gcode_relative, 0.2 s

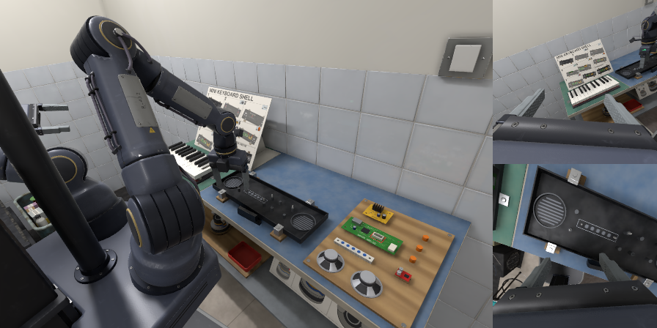R 383 -89 76, 5 1 -100, 20 -98 0, 88. L 216 487 297, 87 -44 -21, -49 -78 -38, 110. Base. Camera -138 -533 546, 70 51 -51, 54 -84 -10

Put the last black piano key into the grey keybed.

T1 G91 G1 X-21.0 Y-38.1 Z-4.9 A-0.5 B1.5 C-10.4 S88.4
T2 G91 G1 X-0.3 Y0.0 Z0.1
